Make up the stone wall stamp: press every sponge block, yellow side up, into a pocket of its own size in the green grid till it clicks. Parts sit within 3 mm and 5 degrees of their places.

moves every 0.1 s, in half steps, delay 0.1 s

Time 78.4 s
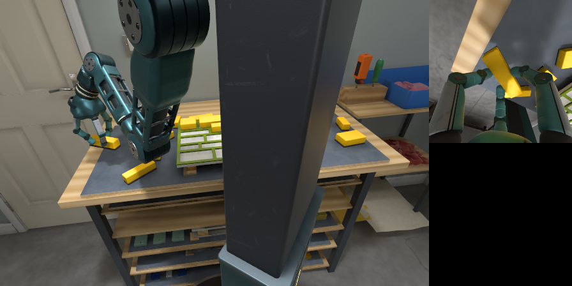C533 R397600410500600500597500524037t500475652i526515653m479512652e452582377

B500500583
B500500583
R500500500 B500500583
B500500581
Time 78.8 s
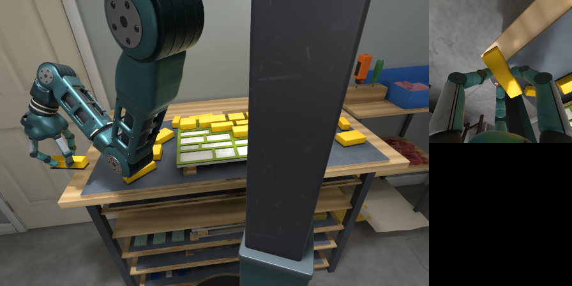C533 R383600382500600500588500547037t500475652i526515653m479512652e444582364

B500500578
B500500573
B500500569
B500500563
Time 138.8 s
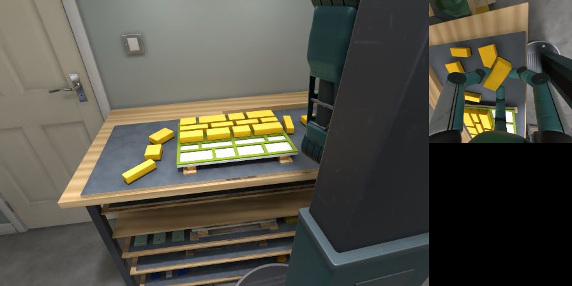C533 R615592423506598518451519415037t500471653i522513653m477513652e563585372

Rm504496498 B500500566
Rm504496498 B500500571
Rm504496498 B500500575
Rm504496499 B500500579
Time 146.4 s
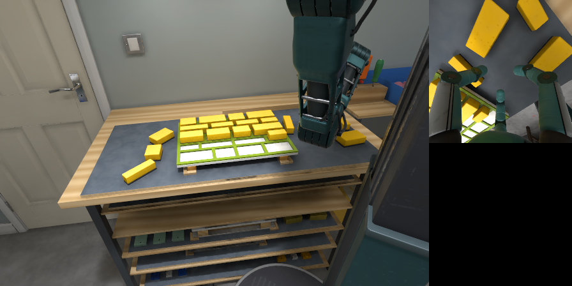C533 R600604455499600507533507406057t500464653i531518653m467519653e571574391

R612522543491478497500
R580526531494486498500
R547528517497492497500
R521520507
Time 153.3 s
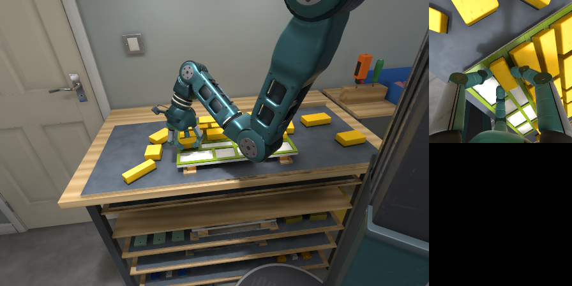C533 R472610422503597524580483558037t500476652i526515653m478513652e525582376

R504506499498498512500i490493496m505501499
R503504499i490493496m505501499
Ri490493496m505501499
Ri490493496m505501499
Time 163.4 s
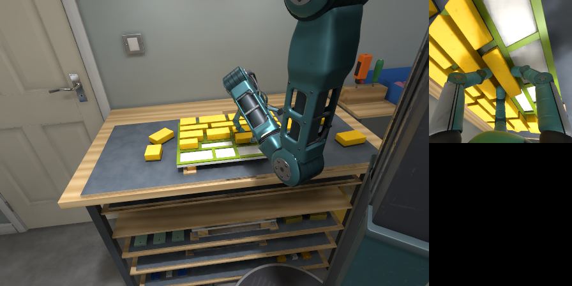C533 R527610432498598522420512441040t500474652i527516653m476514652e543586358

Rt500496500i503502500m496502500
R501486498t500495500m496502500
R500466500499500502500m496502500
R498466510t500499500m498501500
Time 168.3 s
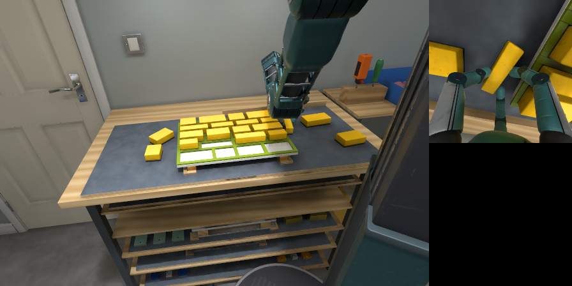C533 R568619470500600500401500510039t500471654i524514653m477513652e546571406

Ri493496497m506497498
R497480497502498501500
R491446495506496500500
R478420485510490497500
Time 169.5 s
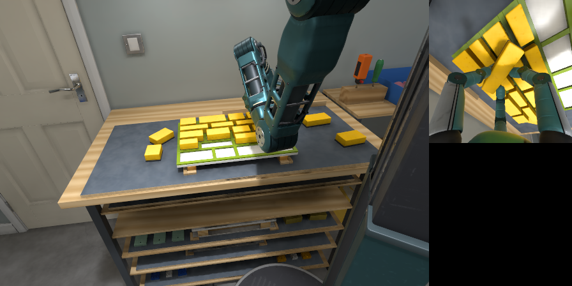C533 R531598447497599512425506435038t500471653i523514653m477513652e536583379

R392500433509416493500
R392500435512416491500i494495498m506497498
R392502433512418491500i494495498m506498498
R399508438510426491500i494495498m506498498
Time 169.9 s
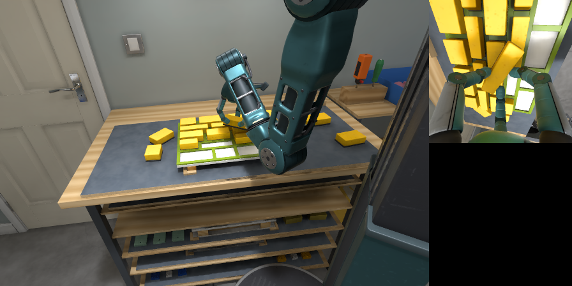C533 R508598433496598518477516404038t500471653i524514653m477513652e538585365

R409520446507438492500i494495498m506498498
R433532461506456496500i494495497m506498497
R464544481503476499500i494495497m506498497
R488538493t500510496i494495497m506498498
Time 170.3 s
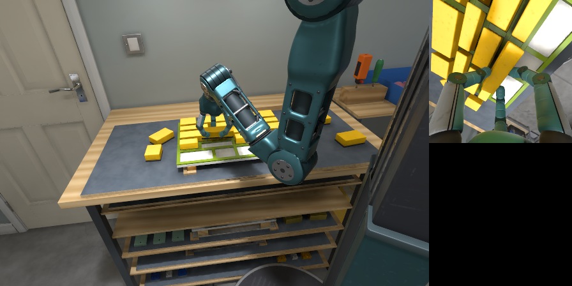C533 R494604424495598521510521403038t500471653i523514653m477513652e542586359

R498518499i494495497m506498498
Ri494495498m506498499
R500502500499500502500i495495498m506498498
Ri495495498m506498498
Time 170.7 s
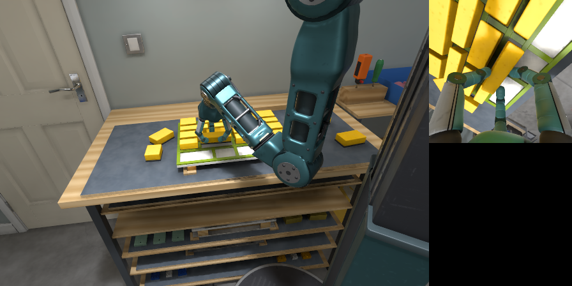C533 R494607424494598520511521403038t500472653i524514653m477513652e543586358

R500500500i494495498m507498498
Ri494495498m506498498
R502502501i494495497m506498498
R504510501502498501500i494495497m506498498
R504514501i494495497m506498498
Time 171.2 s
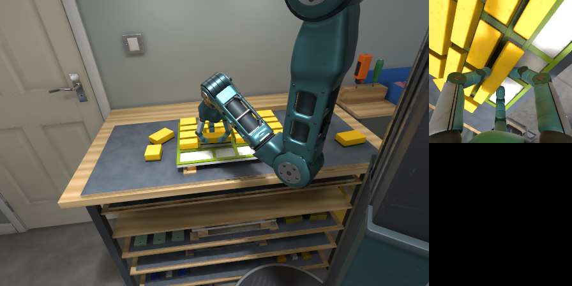C533 R494608424493598521511521403038t500472653i523514652m477513652e544586357

R502512501i495495498m507498498
R503508499i495495498m507499498
R506504496i495495498m507499498
R504502495501500496500i494495498m507499498
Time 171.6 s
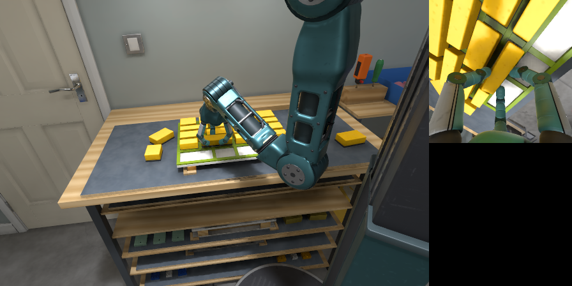C533 R495610424493598521511522403038t500471653i524514652m477513652e546586356

R499504497500502494500i494495498m507499498
R496506499500502494500i494495497m507499498
Ri494495497m507499498
Rt500510497i494495497m507499498
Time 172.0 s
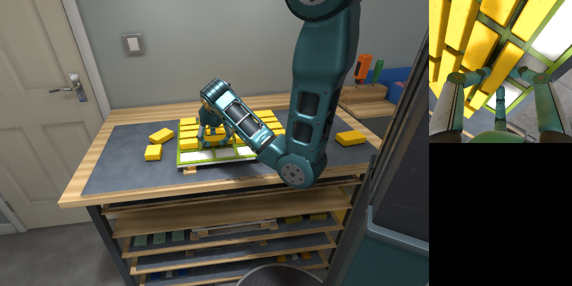C533 R495610424497598522511522403038t500471653i523513652m477513652e545586357

Ri494495498m507499498
Ri494495498m507499498
Rt500505499i497498499m503500499
R499502497499500497500t500500499i500500499m500500501
Rt500499500i501501500m499501500
Rt500499500i502501500m498501500
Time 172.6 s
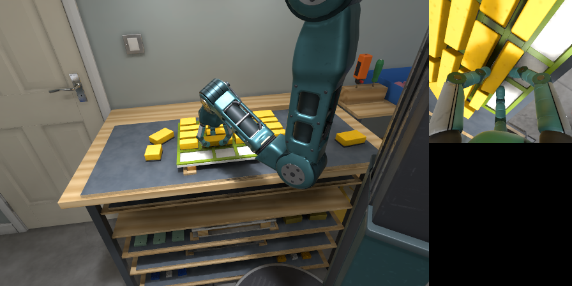C533 R494610424498598522511522403040t500469653i523514652m477513652e545586357

Rt500499500i502501500m497501500
Rt500499499i503502500m497502500
R500490500t500499499
R500472500
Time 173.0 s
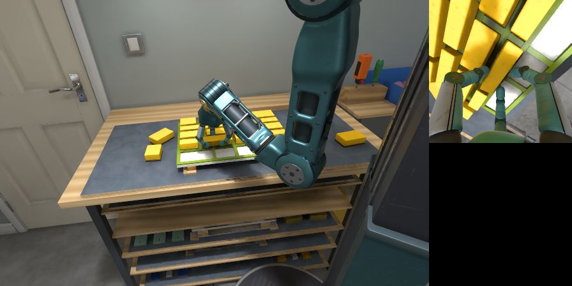C533 R495610424498598521511521403046t500467653i526515652m474515652e544586357

R502466507i501501500
R503478520
R505492534t500501500m499500500
R507502541
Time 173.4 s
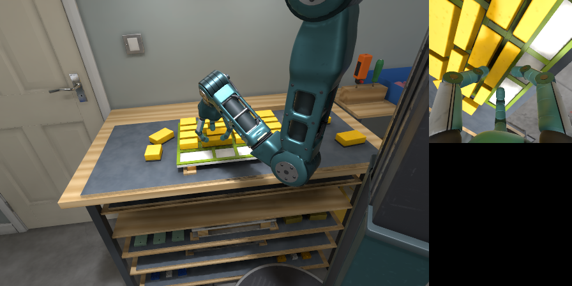C533 R495605426498598521511521403047t500467653i527516652m473516652e541586360

R507508534
R505516517
R501514504
R501510498
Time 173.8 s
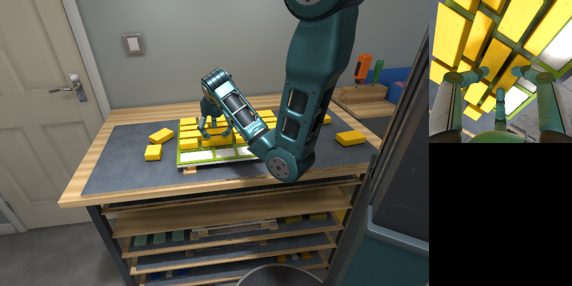C533 R496607432498598521511521403047t500467653i527516652m473516652e540586361

hold
Ri501501501m499501501
hold
R488498498t500494500i507504501m493504501
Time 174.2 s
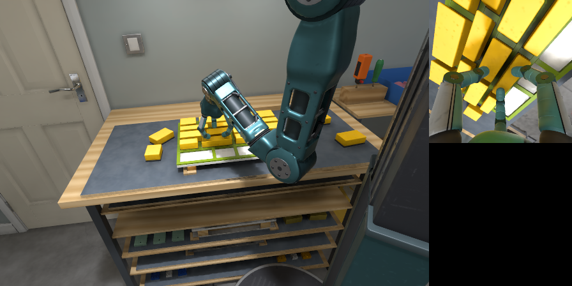C533 R496607432497598521511522403047t500467653i527516652m473516652e540586361

R467482498498496499500t500489500i514508501m486508501
R433476497494496498500t500490500i513508500m487508500
R402484494490496498500i506503500m494503500
R386496493488500498500
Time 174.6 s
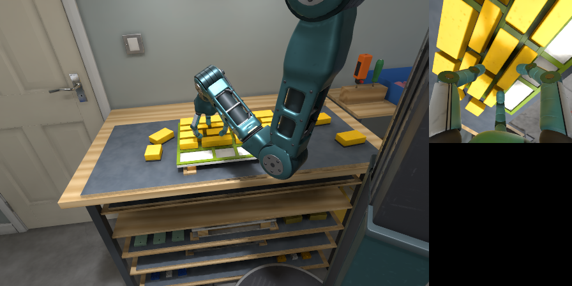C533 R486604431498598518513519403073t500457653i540523653m461523653e530584368

R382500491485504499500i498499500m502499500
R380502491485508501500
R382504491485510501500
R388510491487510500500
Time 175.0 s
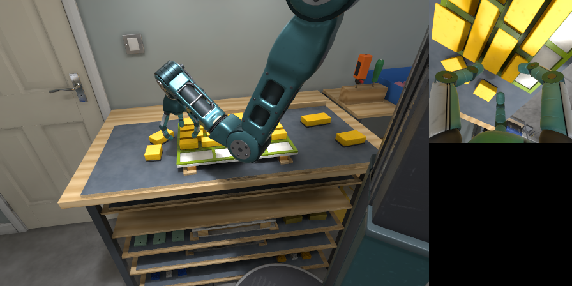C533 R461604429500600508510508401072t500456653i539522653m461522653e510577377

R396518492489506500500
R419524494491504501500
R448528496
R475522499
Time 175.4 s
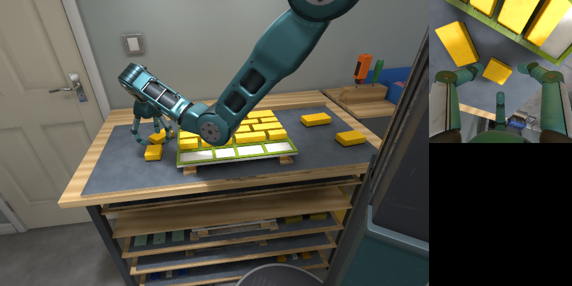C533 R441608427501600500505500400071t500456653i538522653m462522653e497569381

R492510499499500502500
R500502500
hold
hold
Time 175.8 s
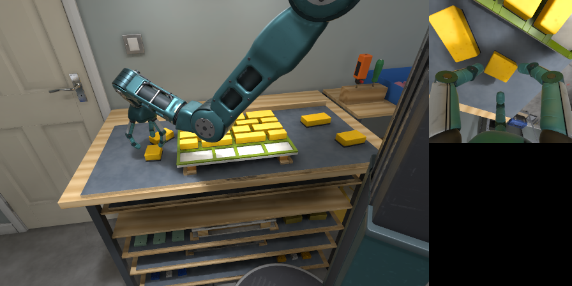C533 R439610427500600500505500400071t500456653i538522653m462522653e497569381

hold
R500516500
R500530500
R502536501
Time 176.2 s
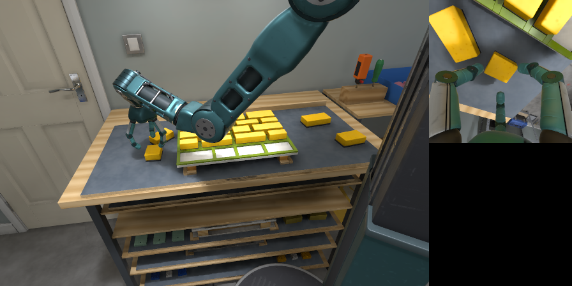C533 R439613427500600500505500400071t500456653i538522653m462522653e497569381

R502534501
R500526500
R500516500
hold
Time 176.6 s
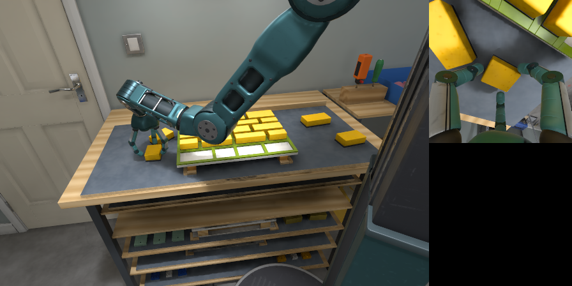C533 R439619427500600500505500400071t500456653i538522653m462522653e498570380

hold
hold
Rt500506500i495497500m505497500
Rt500511500i490494500m510494500
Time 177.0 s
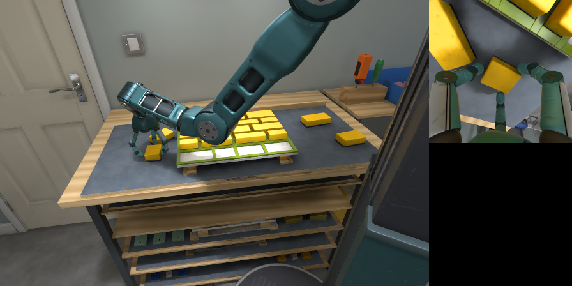C533 R439619427500600500505500400069t500458653i537522653m463522653e498570380

Rt500512500i489494500m511494500
Rt500506500i496497500m504497500
Rt500503498i495497498m505497498
Rt500505498i492495497m508495497
R501490498503512503500
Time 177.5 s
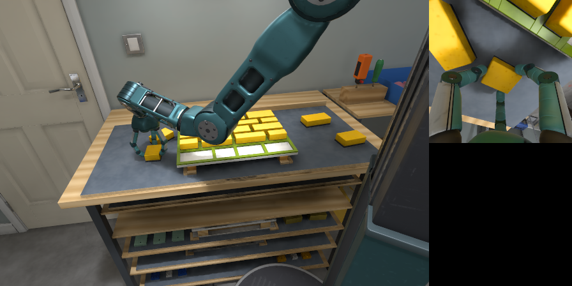C533 R439619427500600500505500400059t500463653i533519653m467519653e498570380

R504470499507532509500
R504456506513552522500
R495452513518566538500
R481450523517574547500
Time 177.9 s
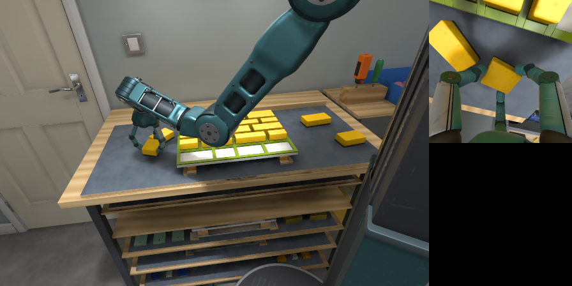C533 R438611429485598511470506405059t500463653i533519653m467519653e500571378

R466448535511578551500
R449450547503580550500
R436456558494580547500
R430464564484580545500
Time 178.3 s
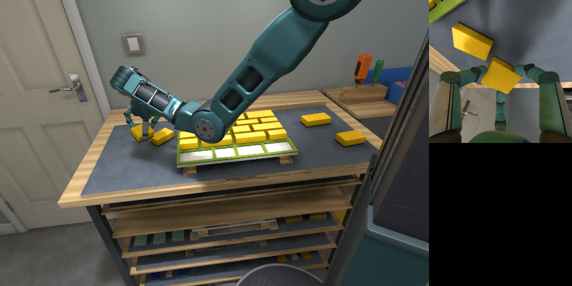C533 R428601438463588530423489438059t500463653i533519653m467519653e493565382

R431474568478580543500
R438482565474580542500
R450488556472580541500
R469494544470580542500
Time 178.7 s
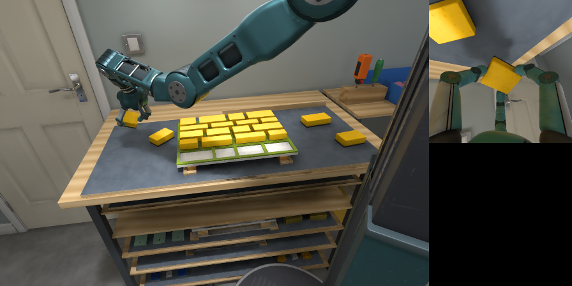C533 R414597452457581539411455495059t500463653i533519653m467519653e480544395

R491498531467578543500
R516500514467574543500
R535500498470568540500
R550502484471562538500
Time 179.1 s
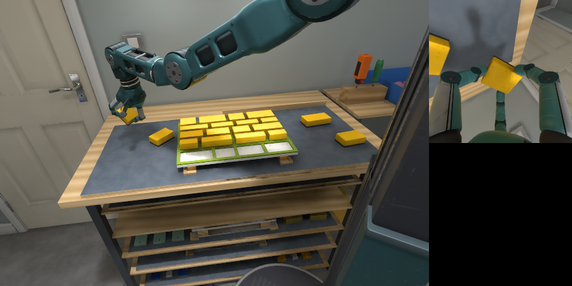C533 R416596456456578545441437551059t500463653i533519653m467519653e484546400

R567500473472560537500
R581502464473560535500
R592502452473560535500
R606502443472560537500
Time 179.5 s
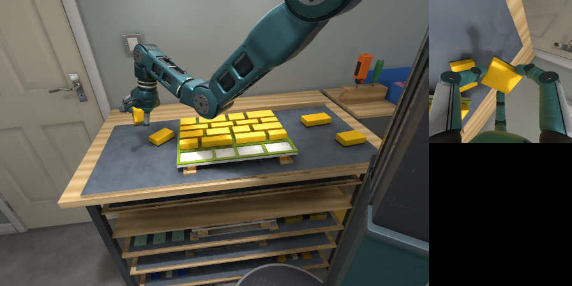C533 R433596449457576549489442581059t500463653i533519653m467519653e502566394

R615502435474560537500
R616502433474560535500
R613500435473560535500
R613500435473560533500
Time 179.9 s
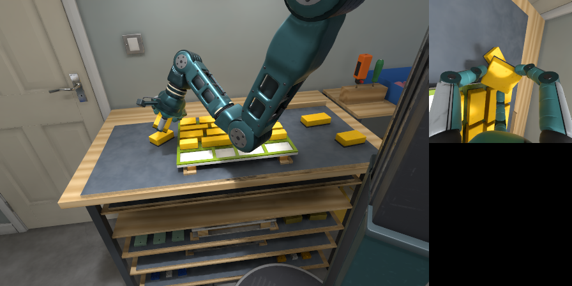C533 R457596435460575552539463584059t500463653i533519653m467519653e525581378

R615502435471562528500
R614502439467566522500
R611506447461572514500
R609512452454576504500
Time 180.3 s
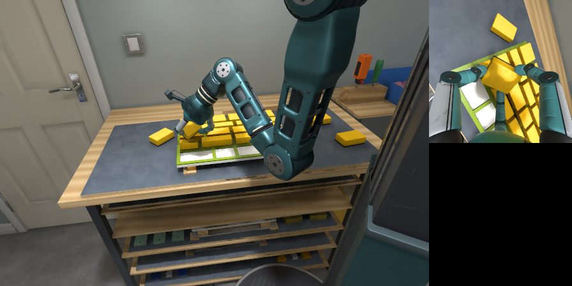C533 R482597421472582549580492560059t500463653i533519653m467519653e542586359

R596520465450574492500
R581530476449570482500
R560534488459554479500
R538534495470534483500
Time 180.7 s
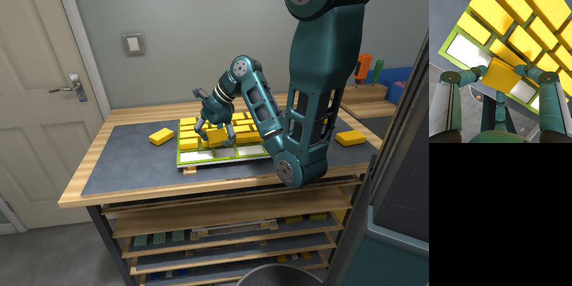C533 R500603415499597525598497517059t500463653i533519653m467519653e544586357

R520526499483518488500
hold
hold
R501500498500500500500
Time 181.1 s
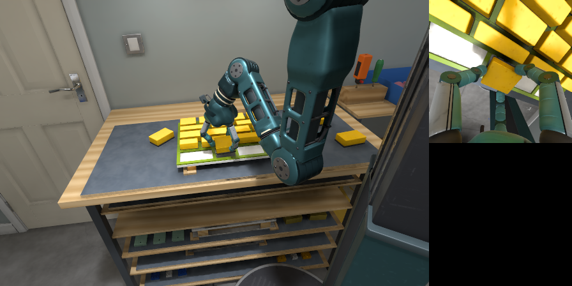C533 R503606414506598517599492509059t500463653i533519653m467519653e543586358

R503508499499500502500
R503516499
R502516501
R500510500
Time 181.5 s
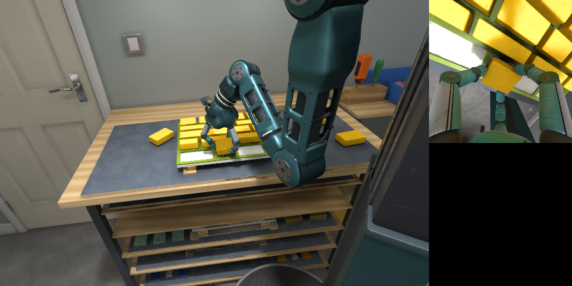C533 R503608414505598517599493510059t500463653i533519653m467519653e544586357

R497506497
R496504494501500503500
R501504496499498508500
R505506498498498512500
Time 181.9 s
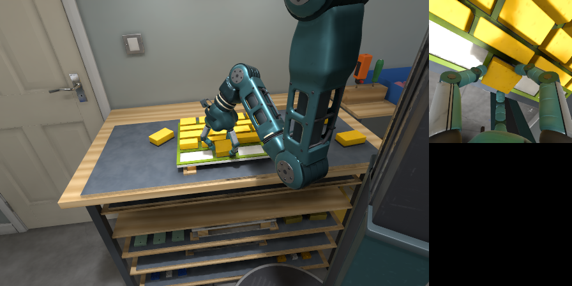C533 R503609414502598517599496510059t500463653i534519653m467519653e545586355

R505504498498498510500
hold
hold
hold
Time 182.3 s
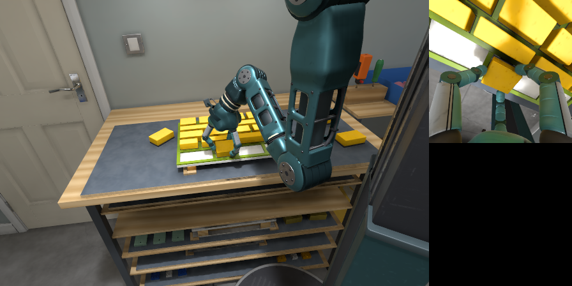C533 R503610414498599517599500511059t500463653i534519653m467519653e545586353

R501502498t500503499i496498499m503498499
Rt500499500i499500500m501500500
Ri501500500m499500500
Rt500498500i501501500m499501500
Rt500498500i501501500m498501500
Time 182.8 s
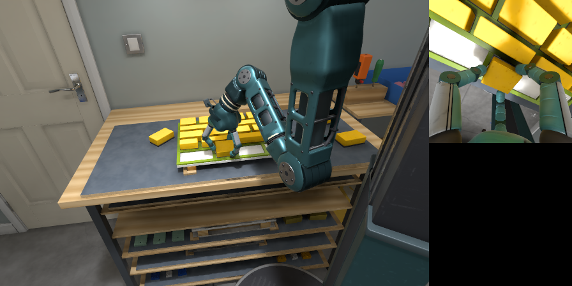C533 R504610414498599517599500511062t500462653i535520653m467519653e545586353

R501498498t500497500i502501500m497502500
R501482498t500497500i502501500
R502466501i502501500
R515472505i501500500
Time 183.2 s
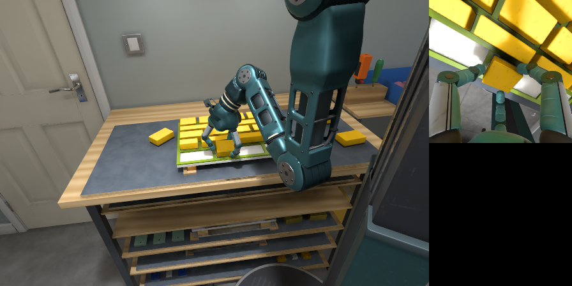C533 R504608413498599517599500511068t500458653i538522653m464521653e544586355

R533488510i499500500
R546504513
R552512515
R535518509
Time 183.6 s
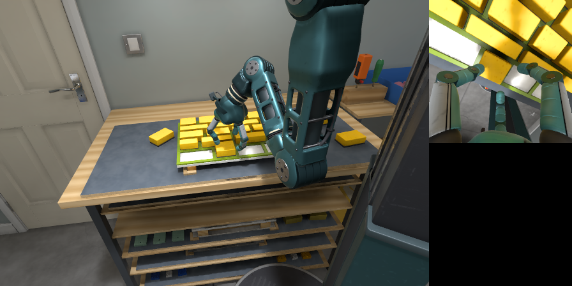C533 R511606415498599516599501511068t500458653i537522653m464521653e544586354

R512520502
R502514501
hold
hold
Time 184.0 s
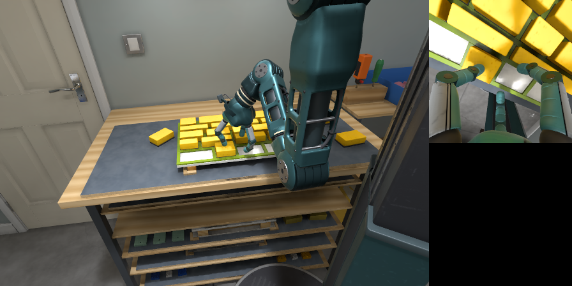C533 R514608416497598517599502511068t500458652i537522653m463521653e544586353

R521482514508510501500t500497501i502501500m497501500
R544458531517518506500t500490501i507504500m493504500
R571458549516526508500t500486500i511507500m488507500
R594476564511532506500t500485500i514508500m486508500
